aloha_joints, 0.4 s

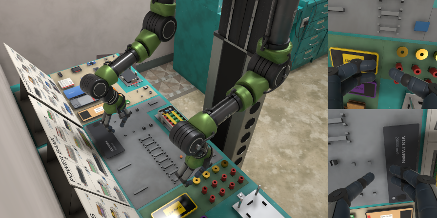R joints -13 4 73 9 -113 13, 404 -131 865, 5 1 -100, 100 0 5, 28, tips 0 -23 146, 12 22 147, -12 22 146. L joints 5 -15 96 -3 -114 -5, 313 246 883, 12 1 -99, -99 0 -12, 20, tips 0 19 130, 12 -18 131, -12 -18 131. Torso joints 833. Base. Camera 695 623 1670, -42 -61 -67, -83 56 2
[0.088, -0.253, 1.673, -0.056, -1.989, -0.093, 0.16, 0.000, 0.019, 0.130, 0.012, -0.018, 0.131, -0.012, -0.018, 0.131, -0.222, 0.078, 1.271, 0.158, -1.980, 0.235, 0.22, 0.000, -0.023, 0.146, 0.012, 0.022, 0.147, -0.012, 0.022, 0.146, 0.833, 0.000, 0.000, 0.000]

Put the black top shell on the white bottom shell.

[0.088, -0.255, 1.675, -0.056, -1.989, -0.093, 0.16, 0.000, 0.019, 0.130, 0.012, -0.019, 0.131, -0.012, -0.019, 0.131, -0.158, 0.265, 0.972, 0.105, -1.919, 0.152, 0.66, 0.000, -0.050, 0.146, 0.012, 0.050, 0.147, -0.012, 0.049, 0.146, 0.833, 0.000, 0.000, 0.000]
